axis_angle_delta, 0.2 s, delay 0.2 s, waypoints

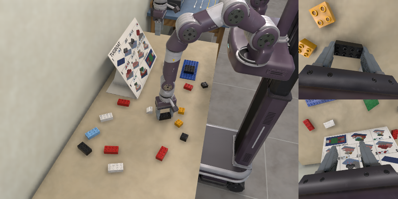R 508 -47 307, 0 0 -100, 0 100 0, 54. L 385 281 21, 0 0 -100, 87 49 0, 63. Base. Camera 261 1095 954, 17 -68 -71, -96 -27 2

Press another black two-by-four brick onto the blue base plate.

right position: 0.0 0.0 0.0; rotation: 0.47 -0.88 -0.10 0.2
left position: 0.0 0.0 -0.1; rotation: -0.49 0.30 0.82 0.6; gripper: 5.1
base: 0.0 0.0 0.0
